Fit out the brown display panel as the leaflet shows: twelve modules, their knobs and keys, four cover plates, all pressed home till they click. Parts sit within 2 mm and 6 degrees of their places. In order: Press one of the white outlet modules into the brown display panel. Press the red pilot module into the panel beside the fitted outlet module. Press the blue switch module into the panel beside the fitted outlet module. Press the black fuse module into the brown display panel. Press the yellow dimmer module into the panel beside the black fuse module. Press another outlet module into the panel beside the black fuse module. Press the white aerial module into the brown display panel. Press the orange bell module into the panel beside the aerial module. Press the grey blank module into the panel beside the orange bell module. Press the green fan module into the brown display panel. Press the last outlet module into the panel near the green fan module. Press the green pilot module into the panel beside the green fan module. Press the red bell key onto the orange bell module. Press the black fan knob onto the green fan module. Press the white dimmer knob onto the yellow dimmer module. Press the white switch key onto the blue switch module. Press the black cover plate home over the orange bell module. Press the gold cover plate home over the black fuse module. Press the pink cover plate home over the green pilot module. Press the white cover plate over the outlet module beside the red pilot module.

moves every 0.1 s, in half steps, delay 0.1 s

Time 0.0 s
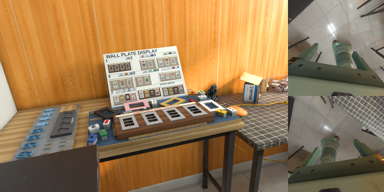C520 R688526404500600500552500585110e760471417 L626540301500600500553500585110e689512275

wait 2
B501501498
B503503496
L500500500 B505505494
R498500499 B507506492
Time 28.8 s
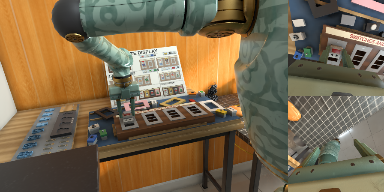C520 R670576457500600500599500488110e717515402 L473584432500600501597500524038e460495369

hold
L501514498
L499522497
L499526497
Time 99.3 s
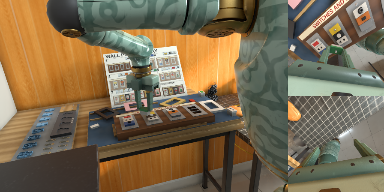C520 R670576457500600500599500488110e717515402 L494575424499600500585501448038e460493367

L619500527501444498500
L618502529501444498500
L616504528499446497500
L613506525499448497500
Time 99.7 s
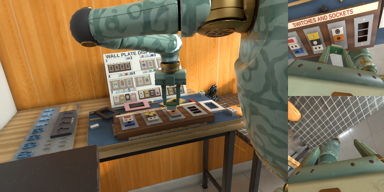C520 R670576457500600500599500488110e717515402 L520575431499600501599501487038e463501391

L599510522501454498500
L572514515500466500500
L542516508500478500500
L517518503
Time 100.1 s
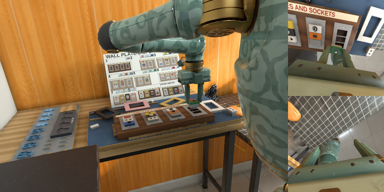C520 R670576457500600500599500488110e717515402 L541577436499600500598501519038e474509413

L503516499
L498512499
L498508499
L500504500
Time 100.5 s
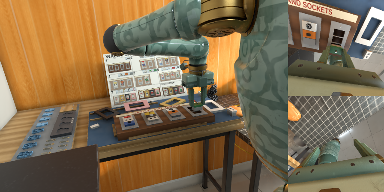C520 R670576457500600500599500488110e717515402 L543581436500600500597500523038e476511415

L501502498
hold
hold
hold
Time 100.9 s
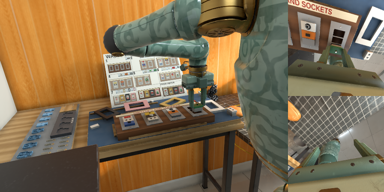C520 R670576457500600500599500488110e717515402 L543581436499600501597500523038e476511415

L498502499
L499504497501500498500
L499508497
L499512497
L500514500
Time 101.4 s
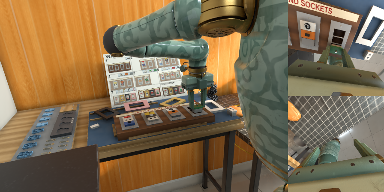C520 R670576457500600500599500488110e717515402 L543583436500600501597500523038e476512414

L501512498
hold
hold
L501514498
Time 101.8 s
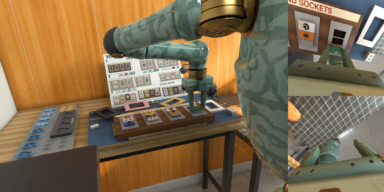C520 R670576457500600500599500488110e717515402 L543584436500600501597500523038e476513414

L501522498
L499528497
L499528497
L499528497
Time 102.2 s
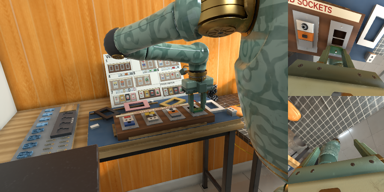C520 R670576457500600500599500488110e717515402 L543586436500600502597500523038e476514414

hold
L499512497
L499504497
L499502497
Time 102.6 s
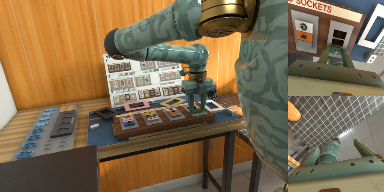C520 R670576457500600500599500488110e717515402 L543587436500600502597500523038e476514414

hold
hold
hold
L500500500500500500500
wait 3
L500500500500500500510
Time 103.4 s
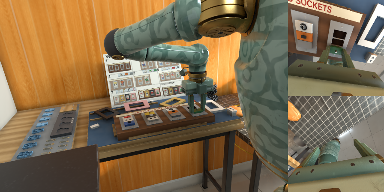C520 R670576457500600500599500488110e717515402 L543587436500600502597500523038e476514414

hold
L501500498498500499500
hold
L499496497
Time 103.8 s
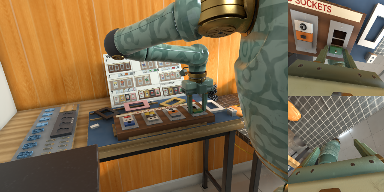C520 R670576457500600500599500488110e717515402 L543587436500600501597499523048e476514414

L500476500499502502500
L503452499499504502500
L520452502499524502500
L539466505500546500500
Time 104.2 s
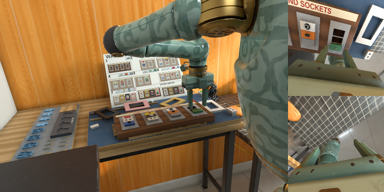C520 R670576457500600500599500488110e717515402 L544580436500600500598500520048e476512415

L550482506500560500500
L551494507500564500500
L551500507500564500500
L551502505500562500500
